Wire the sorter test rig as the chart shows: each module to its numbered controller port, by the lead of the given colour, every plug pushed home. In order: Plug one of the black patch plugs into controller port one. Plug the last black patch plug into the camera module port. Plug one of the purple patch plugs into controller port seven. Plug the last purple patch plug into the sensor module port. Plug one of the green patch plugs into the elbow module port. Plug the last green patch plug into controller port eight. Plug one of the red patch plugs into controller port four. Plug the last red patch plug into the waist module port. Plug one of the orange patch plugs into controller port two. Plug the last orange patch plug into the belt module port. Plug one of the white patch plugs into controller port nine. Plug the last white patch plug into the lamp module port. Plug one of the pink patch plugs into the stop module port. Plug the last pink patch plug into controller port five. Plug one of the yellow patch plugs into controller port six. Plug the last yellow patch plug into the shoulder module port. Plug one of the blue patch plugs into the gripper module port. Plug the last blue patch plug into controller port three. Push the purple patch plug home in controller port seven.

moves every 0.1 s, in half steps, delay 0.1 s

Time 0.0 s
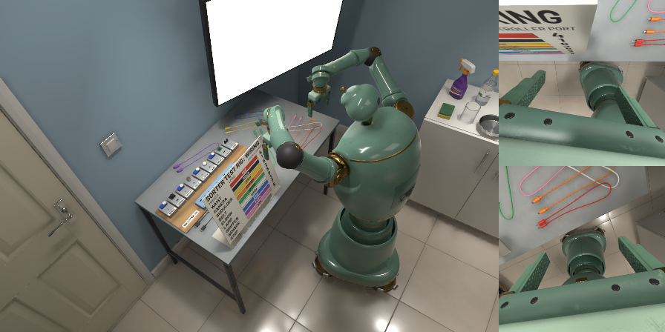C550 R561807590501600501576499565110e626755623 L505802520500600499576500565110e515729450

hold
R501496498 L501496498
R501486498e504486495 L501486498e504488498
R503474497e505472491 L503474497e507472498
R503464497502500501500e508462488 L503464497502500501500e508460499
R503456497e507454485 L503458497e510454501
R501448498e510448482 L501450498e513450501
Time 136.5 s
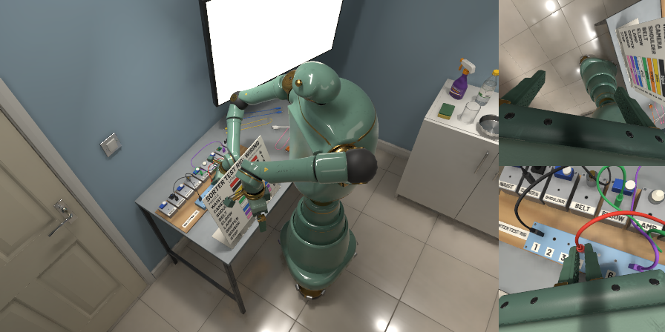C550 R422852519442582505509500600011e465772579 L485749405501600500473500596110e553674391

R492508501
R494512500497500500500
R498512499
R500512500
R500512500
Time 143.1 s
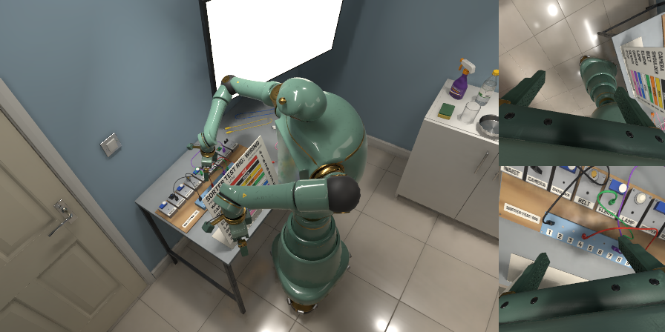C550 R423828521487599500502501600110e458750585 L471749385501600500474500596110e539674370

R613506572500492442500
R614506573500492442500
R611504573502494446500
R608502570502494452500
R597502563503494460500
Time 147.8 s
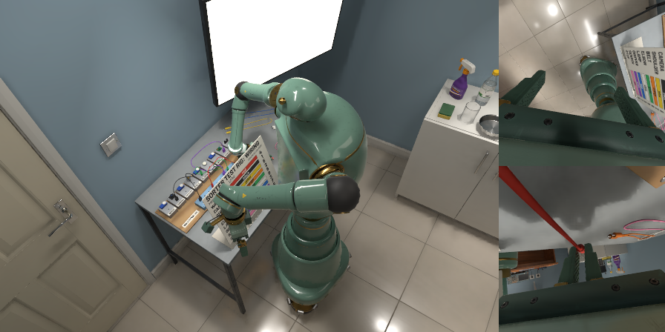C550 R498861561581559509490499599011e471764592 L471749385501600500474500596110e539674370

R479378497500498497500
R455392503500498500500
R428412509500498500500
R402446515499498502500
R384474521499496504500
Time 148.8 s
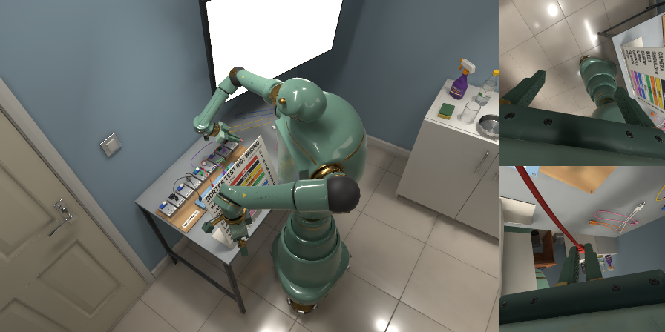C550 R454826565574567510487500599010e465748592 L471749385501600500474500596110e539675370

R389496438498496530500
R393496422497498534500
R398498414494498537500
R401500409493498542500
R403502408492498546500
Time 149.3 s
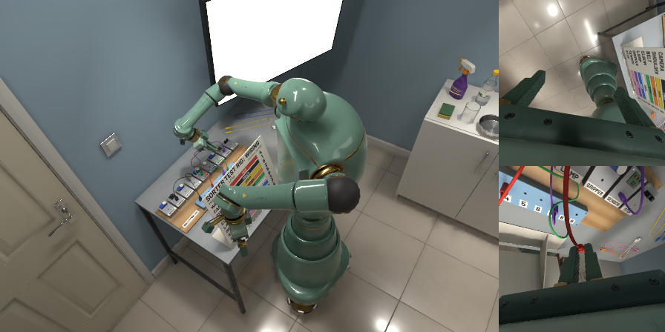C550 R425825549553584509485499599010e453749579 L471749384501600500474500596110e539675370

R403502405492498552500
R405502402492498554500
R405502399491500556500
R405502399489500559500
R404502398489498562500
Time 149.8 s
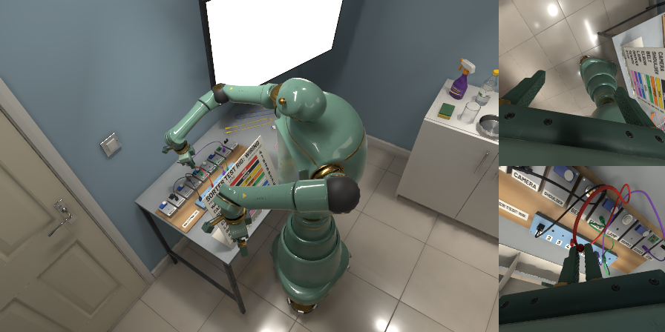C550 R400826523512599503484499599010e446751567 L471749384501600500474500596110e539675370

R405500399490498560500
R407502400490500560500
R408510402489500559500e489526437
R423542417491498553500e495540432
R443574440493498544500
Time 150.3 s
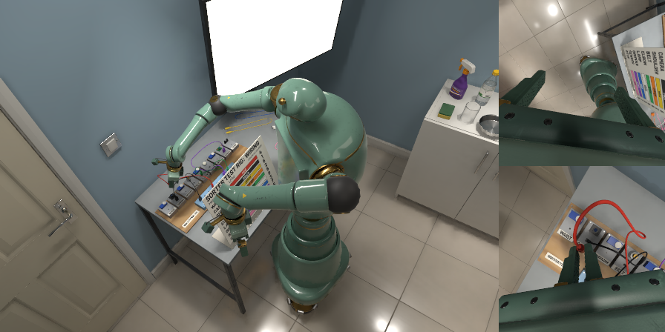C550 R375828497461592494484500599010e443756553 L471749384501600500474500596110e539674370

R469588468495500527500
R489584488
R500570497
R503552500
R502528501
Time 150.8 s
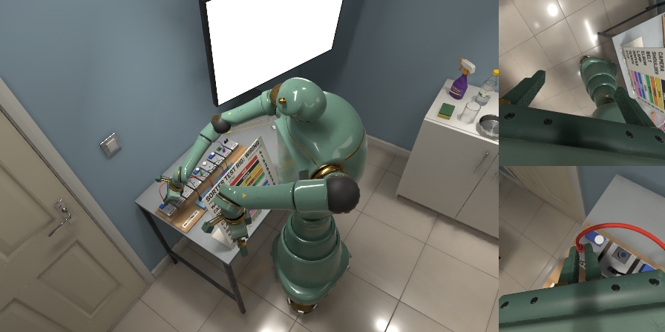C550 R367848488443582491483500599010e445770538 L471749385501600500474500596110e539674370

hold
R500500500
hold
hold
R499504502
R499508502497500500500
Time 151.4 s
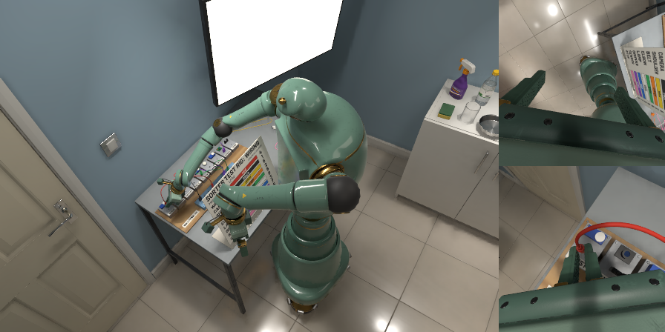C550 R367852488443582491483500599010e446772536 L471749384501600500474500596110e539674370

R500510503
R502512501
R501514498
R501514498
R500512500
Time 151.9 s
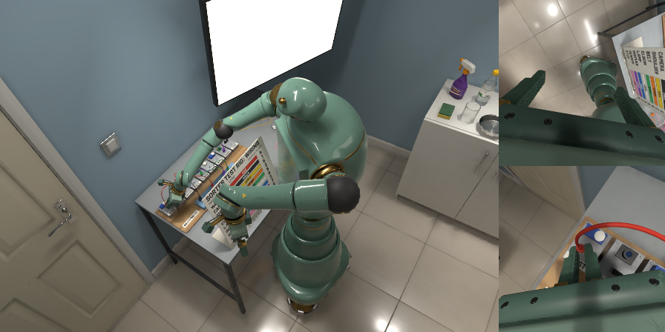C550 R367855489443582490483501599010e447774534 L471749385501600500474500596110e539674370

R502512501
R500512500
R498510499
hold
hold
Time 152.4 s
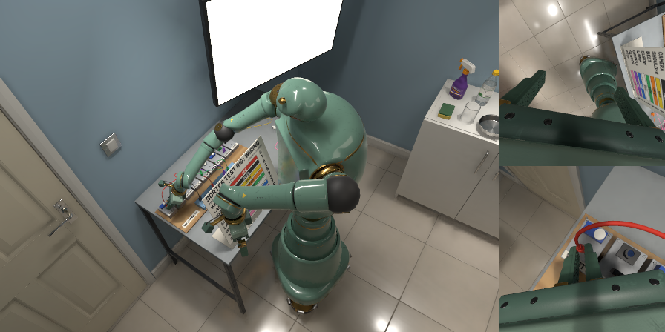C550 R367857489443582490484501599010e448775533 L471749385501600500474500596110e539674370

R500506500
R500512500
R500518500
R500520500
R500518500
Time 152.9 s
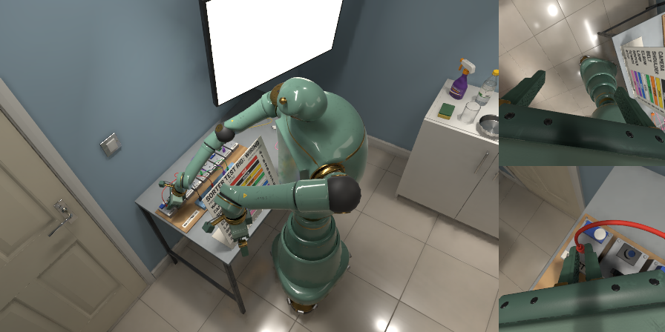C550 R367858489443581490484501599010e448776531 L471749385501600500474500596110e539674370

hold
hold
hold
R500508500
R501504498500498497518
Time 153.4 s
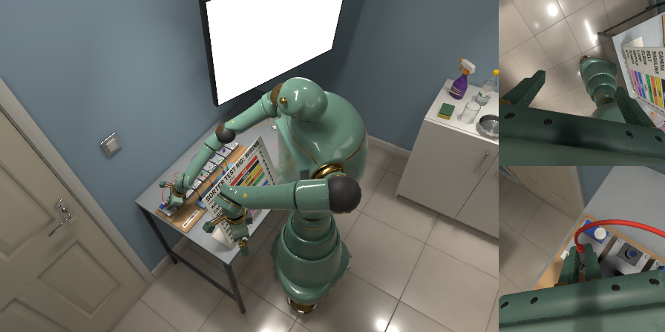C550 R367859489442581490484501599010e449776530 L471749385501600500474500596110e539674370

R501502498
R500502500500500500500
hold
R504496501
R507490501
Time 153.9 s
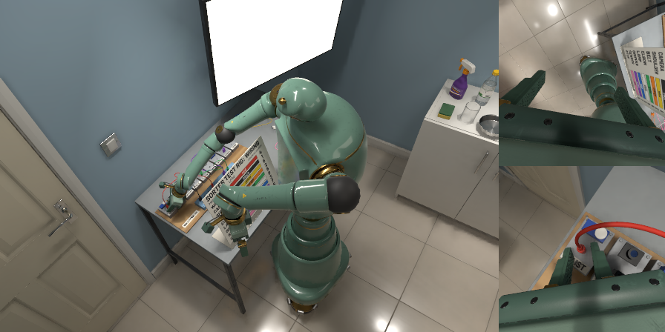C550 R367859488443581490483501599028e449776530 L471749384501600500474500596110e539674370

R511482502
R520468504e487476552
R529452506500500500538
R536426507500500497500
R536406507497504495500
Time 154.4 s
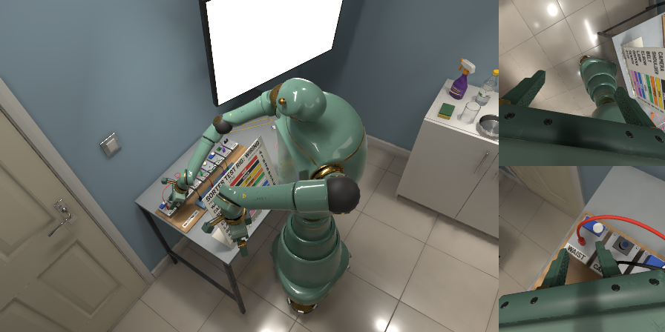C550 R372851489443581490483501599058e446772541 L471749384501600500474500596110e539675370

R529420504486518483500
R520448501475534468500
R518462497470540458500
R523462498470542455500
R531464501470542455500e494474510
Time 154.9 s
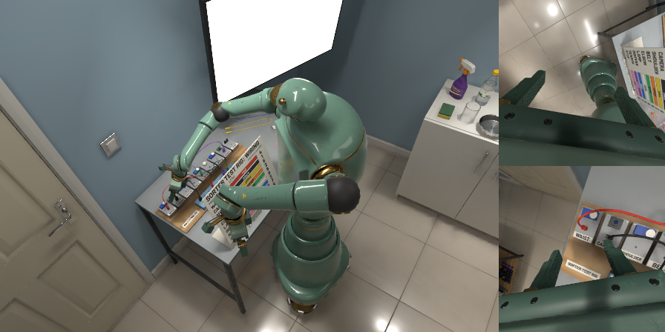C550 R379834490461591486510519598066e444763552 L471749384501600500474500596110e539675370

R540472503471540457500
R550484504471538454500
R551496502471536457500
R533500502482524471500
hold
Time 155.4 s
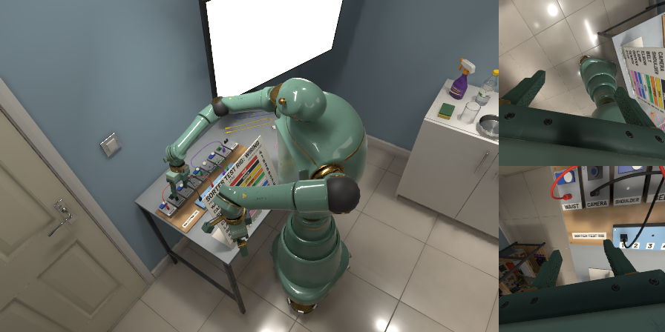C550 R390830491490595471551530580066e445760557 L471749384501600500474500596110e539675370

hold
R501500498
hold
hold
R503500500
R503500500
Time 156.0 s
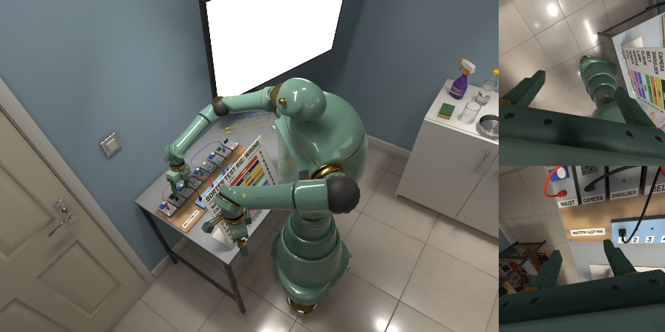C550 R391830491492595470553529579066e445760558 L471749385501600500474500596110e539675370

hold
hold
B499500498
B497498491
B493497480
B489495469
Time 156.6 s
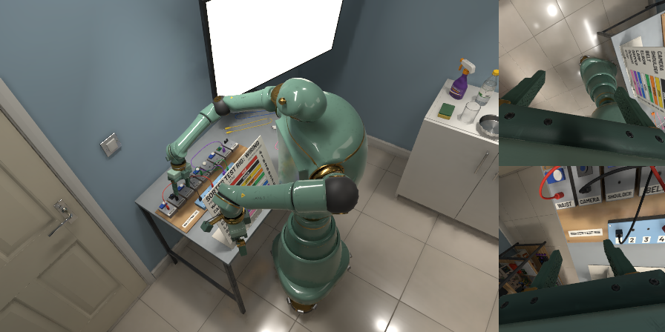C550 R391830493491595471554529579066e446760559 L470749385501600500475500597110e538675371

B486493459
B483492451
B479491442
B476490435
B474490429
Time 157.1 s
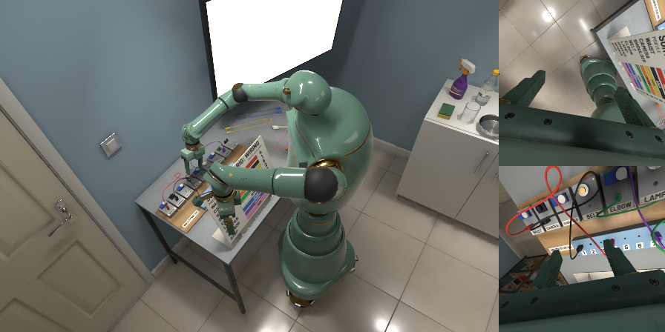C550 R403830523487595472566529569066e468760579 L463749404501600500490500600110e528675378

B473489424
B472488421
B470488418
B470488418
B471488420
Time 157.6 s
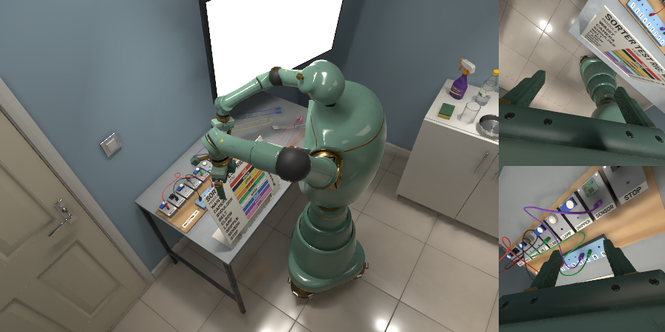C550 R438830574479595478584529545066e512760605 L459749442501600500522500598110e514675395

B472489423
B474490428
B476490433
B479490439
B481492447
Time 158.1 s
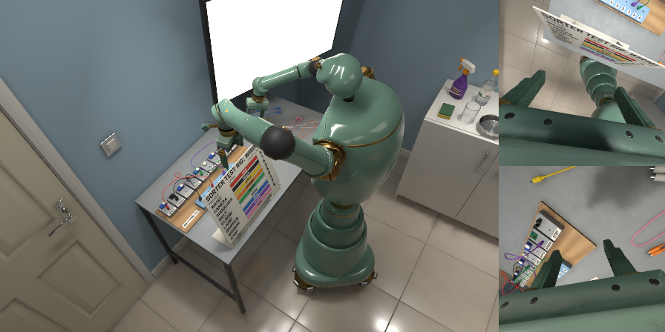C550 R480830606474595484593529521066e561760617 L465749474501600499547500588110e505675415

B484493457
B488494467
B492496476
B496498487
hold
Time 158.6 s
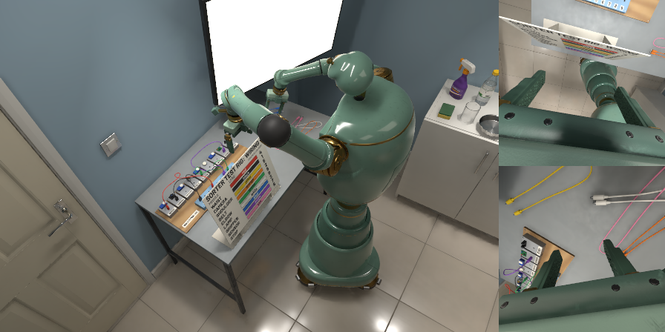C550 R503830618472595488595529508066e588760618 L471749489500600499558500581110e502675426

hold
hold
hold
hold
hold
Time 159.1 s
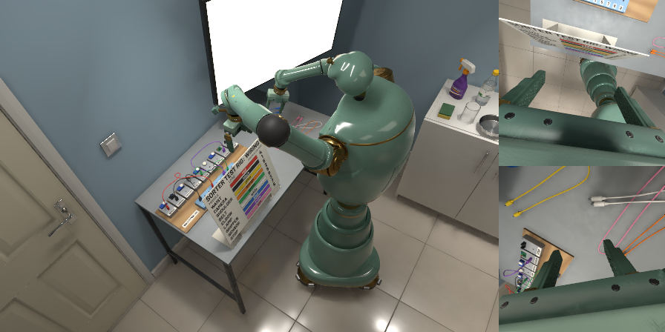C550 R503830618472595488595529508066e590760618 L471749489501600499559500581110e502675427

hold
R517508480479516497500
R536516462456530496500
R544522456446536495500
R545526454443536495500
R549530450443536495500
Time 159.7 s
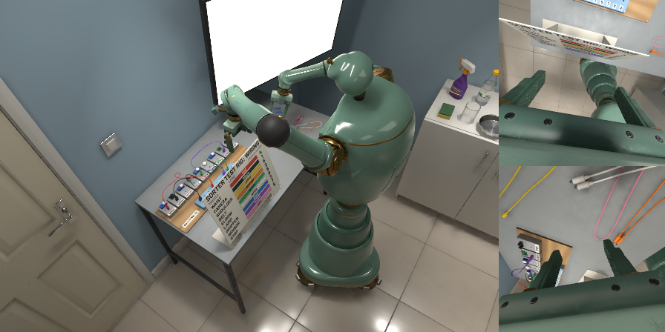C550 R508832613471592473596527489066e595763618 L470749489501600499559500581110e502675427

R551532444443534498500
R555540439443532501500
R555550439446530504500
R539560446458524503500
R518564458472516502500
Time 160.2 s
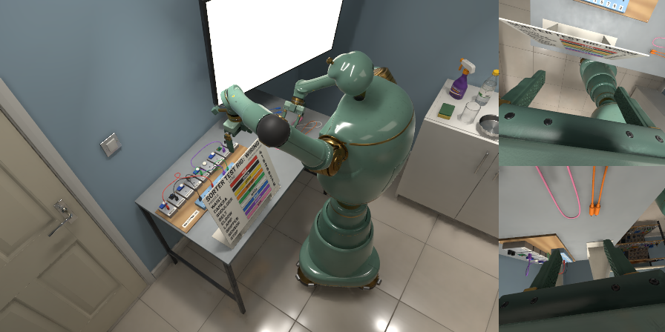C550 R523843597457567439585506447066e610775616 L470749489501600499559500581110e502675427

R502556470486508501500
R494544482
R495526490
hold
hold
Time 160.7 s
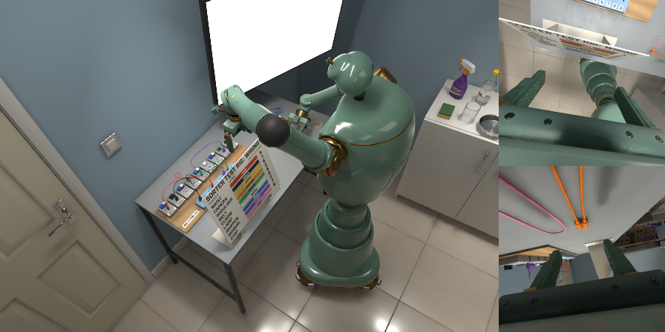C550 R524856590452558434581499441066e609785609 L470749489501600499559500581110e502675427

hold
hold
hold
R500498500
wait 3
R502510501499500502460
R502524504499502502460
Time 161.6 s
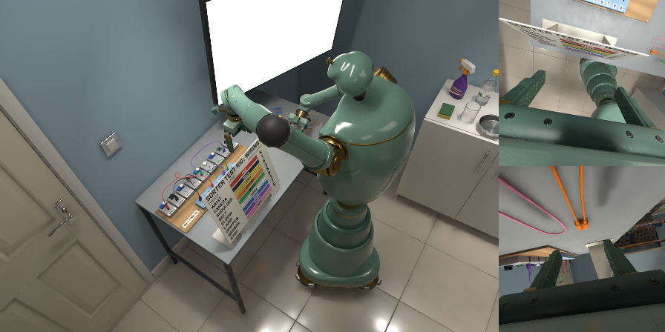C550 R524856590452558434581499441066e609785609 L470749489501600499559500581110e502675427

R502532504499502502460
R502534504499502502481e488524477
R502532501e487524475
R503528500e487520478
R500522500e487514481
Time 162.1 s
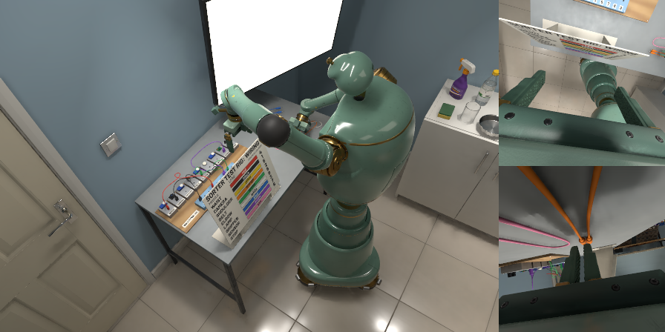C550 R524865591450556434580499440008e606790604 L470749489501600499559500581110e502675427

R500520500501502498507e489512485
R500510497
R503504497500500500508
R502500491
R499500489502500501505
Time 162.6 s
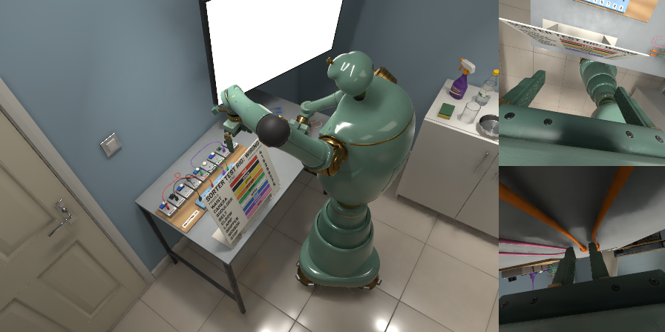C550 R525868590450556434579499439022e604793601 L470749489501600499559500581110e502675427

R495500485
R493500481500500500500
R487500478
R484500478
R485500481
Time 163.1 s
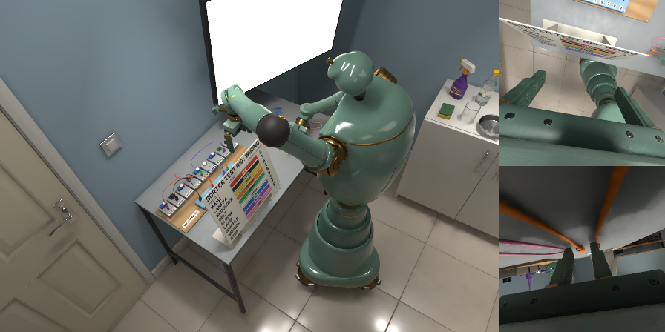C550 R523868586450557434579499439027e604793600 L470749489501600499559500581110e502675427

R488500484500500500494
R491500492
R493500499
hold
hold
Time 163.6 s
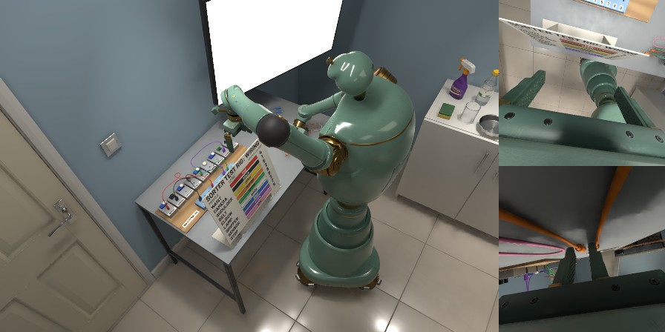C550 R520868583450557434579499439021e602794599 L470749489501600499559500581110e502675427

hold
hold
hold
hold
R500500500500498500500
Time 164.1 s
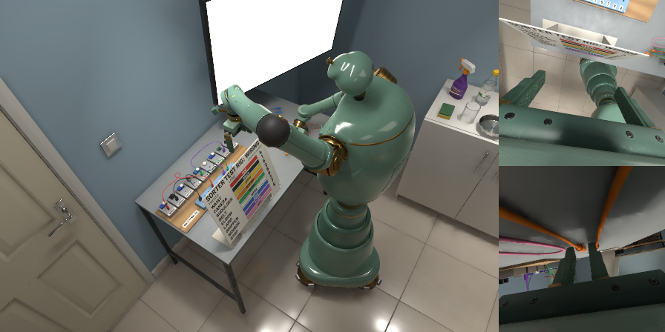C550 R520868583450557434579499439021e602794599 L470749489501600499559500581110e502675427

R497504495501486498500
R494506492501476498500
R494504495500482500500
R497504495500494500479
hold
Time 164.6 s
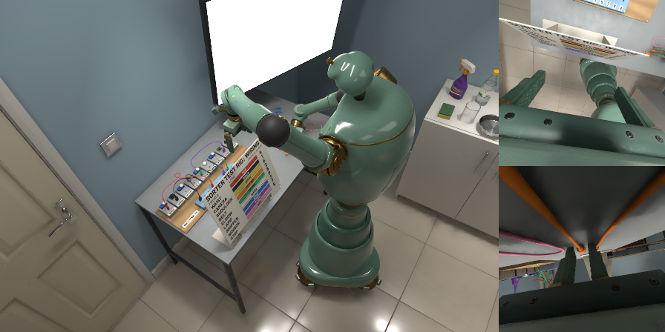C550 R519869583458557429586499449021e595793597 L470749489501600499559500581110e502674427

hold
hold
hold
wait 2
R500478500
R503448503500498500500
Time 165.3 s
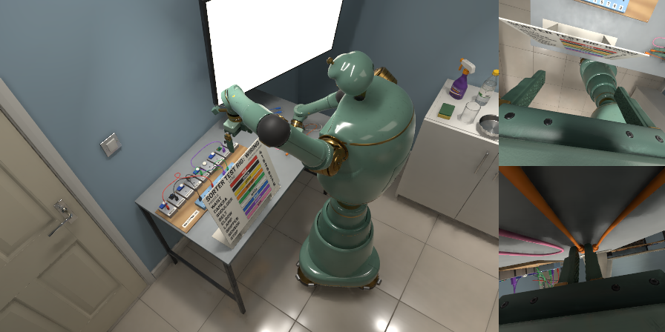C550 R519869583458557429586499449011e594793597 L471749489501600499559500581110e502675427

R515418516505488497500
R530406529512478495500
R546408548521468491500
R557418563526460488500
R562426572530454489500
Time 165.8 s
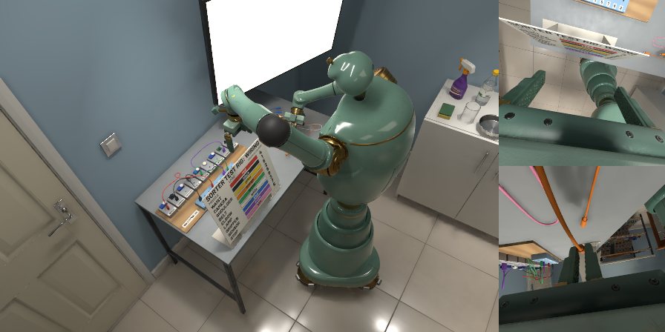C550 R525849589470565430592501461011e605782610 L471749489501600499559500581110e502675427

R565428575533452492500
R563426576538450493500
R559422572541450496500
R550412565543448500500
R539402555544448504500
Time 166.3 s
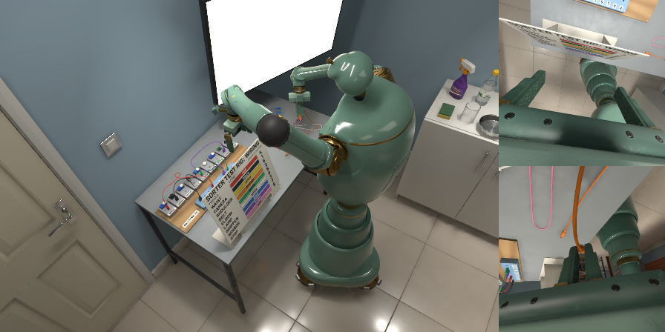C550 R540830608501587450600501504011e609765621 L470749489501600499559500581110e502675427

R529394546545450510500
R521390537544452514500
R515388532542454518500
R512384532543456521500
R509384532540458524500
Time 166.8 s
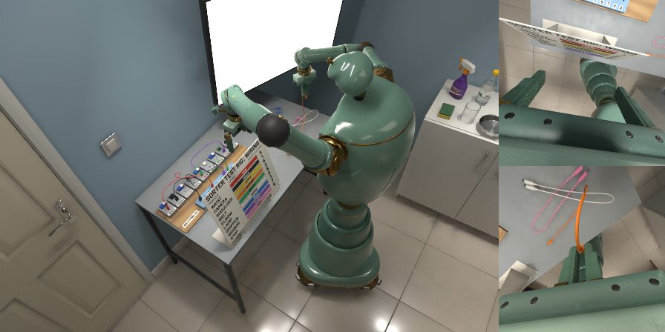C550 R547802620503599491588501547011e619749625 L470749489501600499559500581110e502675427

R509384529537462527500
R508384528535466530500
R506384527532468530500
R506382524531472532500
R507382522528476532500
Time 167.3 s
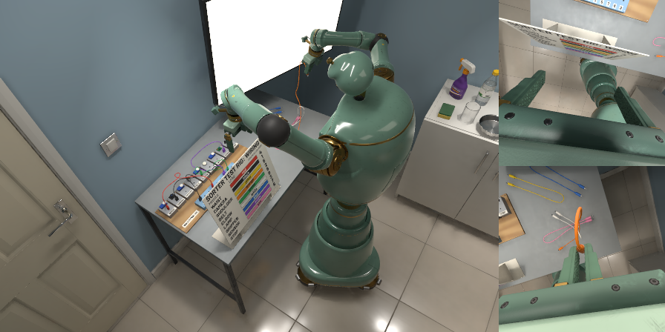C550 R549771628475595521567501574011e633739624 L470749489501600499559500581110e502675427

R507380522525480532500
R507380522522482532500
R507380522519486533500
R509384521516488530500
R508396518516492524500
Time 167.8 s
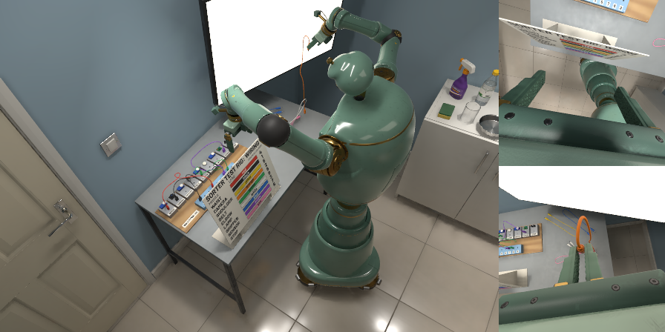C550 R551739634445576533552500585011e644734620 L470749489501600499559500581110e502675427

R507412517511496520500
R505432512508498515500
R505448510506500511500
R503470505
hold
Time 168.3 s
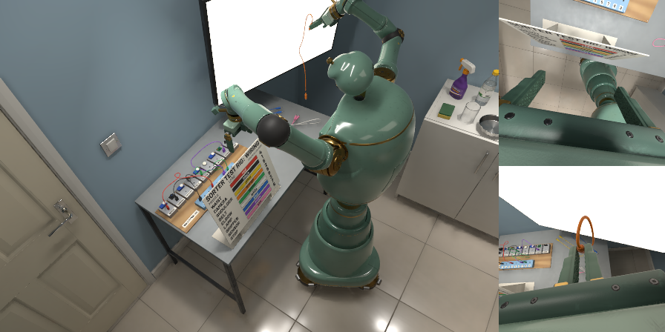C550 R553718638431562537548500588011e645732620 L470749489501600499559500581110e502675427

hold
hold
hold
hold
hold
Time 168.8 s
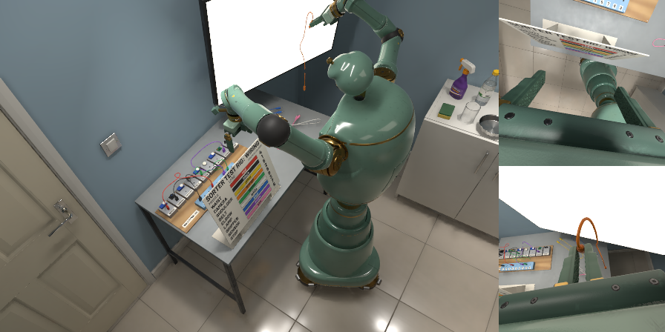C550 R553716638431562538548500587011e645731620 L470749489501600499559500581110e502675427

hold
hold
hold
hold
hold
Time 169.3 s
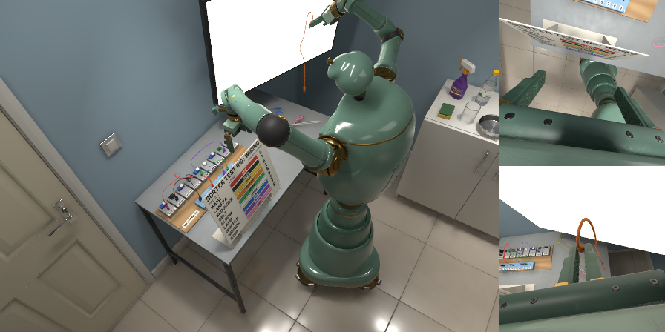C550 R553717638431562538548500587011e645731620 L470749489501600499559500581110e502675427

hold
hold
hold
hold
hold
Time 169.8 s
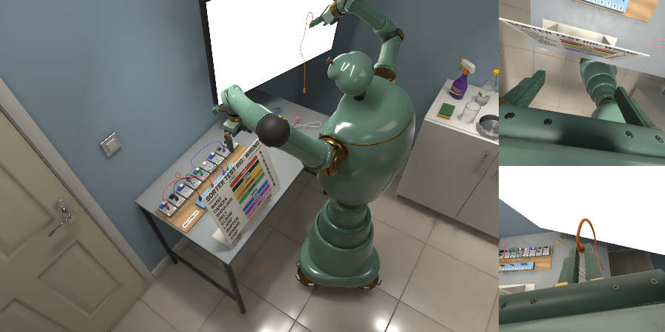C550 R553717638431562538548500587011e645731620 L470749489501600499559500581110e502675427

hold
hold
hold
hold
hold
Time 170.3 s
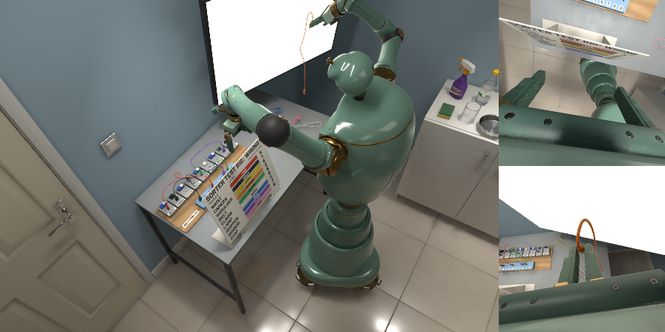C550 R553717638431562538548500587011e645731620 L470749489501600499559500581110e502675427

hold
hold
hold
hold
hold
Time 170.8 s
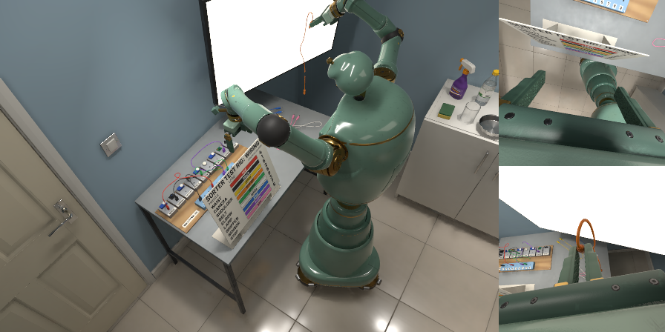C550 R553717638431562538548500587011e645731620 L470749489501600499559500581110e502675427

hold
hold
hold
hold
hold
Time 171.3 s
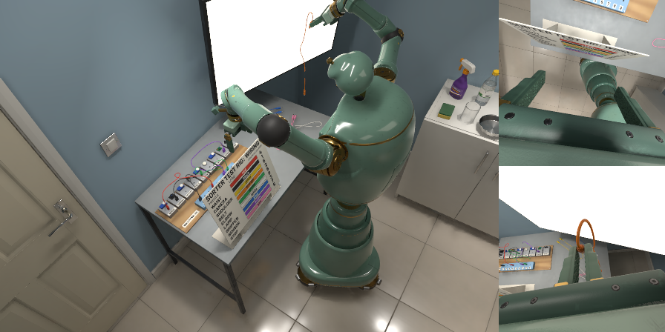C550 R553717638431562538548500587011e645731620 L470749489501600499559500581110e502675427

hold
hold
hold
hold
hold
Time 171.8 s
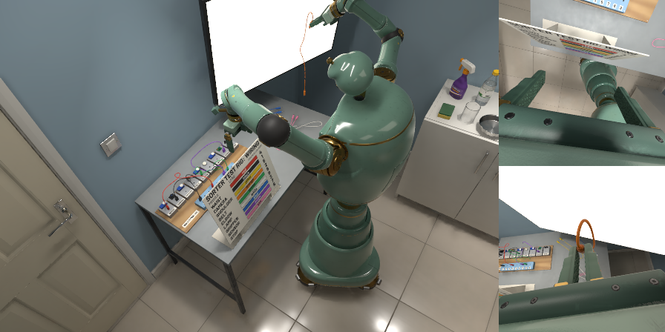C550 R553717638431562538548500587011e645731620 L470749489501600499559500581110e502675427

hold
hold
hold
hold
hold
